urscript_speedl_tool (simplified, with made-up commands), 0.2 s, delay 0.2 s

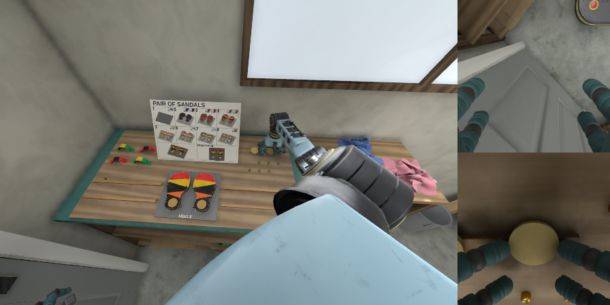R 221 700 540, -1 100 -9, 100 0 -7, 37, tips 19 -26 111, 19 27 111, -19 27 111, -19 -26 111. L -427 605 -73, -12 98 13, 66 18 -73, 92, tips 18 54 131, 19 -54 131, -19 -55 131, -19 54 131. Base. Head -42 52. Camera 1567, 0 79 62, 100 0 0

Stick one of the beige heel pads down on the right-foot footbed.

right: speedl(in_tool([0.000, 0.000, 0.000, 0.00, 0.00, 0.00]), a=5)
right: rq_move(185)
right: set_thumb([0.000, 0.018, -0.012])
right: set_index([0.000, -0.018, -0.012])
right: set_middle([0.000, -0.018, -0.010])
right: set_ring([0.000, 0.012, -0.009])
left: speedl(in_tool([0.000, 0.000, 0.000, 0.00, 0.00, 0.00]), a=5)
left: rq_move(45)
left: set_thumb([0.000, 0.000, 0.000])
left: set_index([0.000, 0.000, 0.000])
left: set_middle([0.000, 0.000, 0.000])
left: set_ring([0.000, 0.000, 0.000])
set_base([0.000, 0.000, 0.00])
set_head([0.00, 0.00])
